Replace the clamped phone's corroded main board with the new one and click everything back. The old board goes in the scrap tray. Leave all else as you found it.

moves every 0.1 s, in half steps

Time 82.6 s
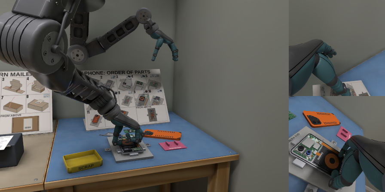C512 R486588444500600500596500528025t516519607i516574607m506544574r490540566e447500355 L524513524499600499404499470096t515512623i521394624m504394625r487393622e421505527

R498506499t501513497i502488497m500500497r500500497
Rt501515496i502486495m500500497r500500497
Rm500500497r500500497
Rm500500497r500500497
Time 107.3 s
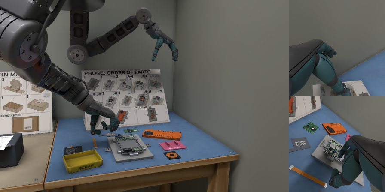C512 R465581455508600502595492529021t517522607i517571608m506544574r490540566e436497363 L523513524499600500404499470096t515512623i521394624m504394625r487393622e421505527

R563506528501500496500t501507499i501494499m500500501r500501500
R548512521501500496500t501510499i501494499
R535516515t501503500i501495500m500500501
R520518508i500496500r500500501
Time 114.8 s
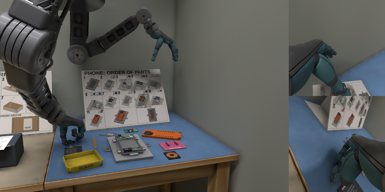C512 R431593462508599509563489576010t517528606i518562608m506545563r490543555e439499366 L524513524499600499404499471096t515512623i521394624m504394625r487393622e421505527

R515456500500492500500t500502500m500499505r500499505
R529456503500486500500t500502500i500501499m500500506r500499505
R542466505500476500500m500500506r500499505e535502463
R551478505499468502500m500500505r500499505
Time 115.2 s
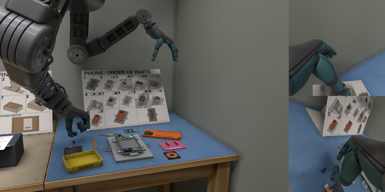C512 R437585462506599509553489584008t517530606i518563608m506545570r490542562e441498358 L523513524499600499404499470096t515512623i521394624m504394625r487393622e421505527

R557488505499464502500m500499505r500499505
R559494506500464500500t500499500i500501500r500499503
R557498505500464500500r500499502
R557500505500464500500m500500501
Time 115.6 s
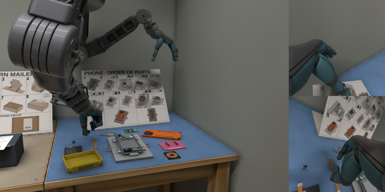C512 R449584463503599510530490595009t517530606i518564608m506544574r490540566e455501354 L523513524499600500404499470096t515512623i521394624m504394625r487393622e421505527

R557500505500462500500
R556500507499462502500
R556500507499464502500
R557500505499464502500
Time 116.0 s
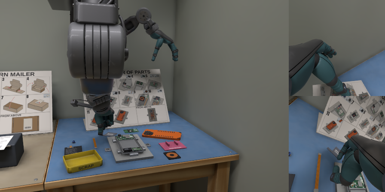C512 R461584464501599510504490599009t517530606i518564608m506544574r490540566e477503354 L524513524499600500404499470096t515512623i521394624m504394625r487393622e421505527

R555500505499464502500
R557500505497464501500
R556502507497464501500
R553504506500466500500
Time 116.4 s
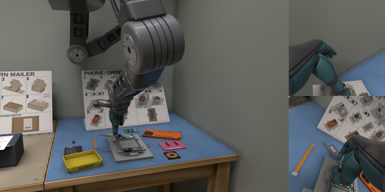C512 R472584465499600509478491597009t517530606i518564608m506544574r490540566e503499360 L524513524499600500404499470096t515512623i521394624m504394625r487393622e421505527

R539508502500476500500
R521512500
R506510500
R501504503499500502500
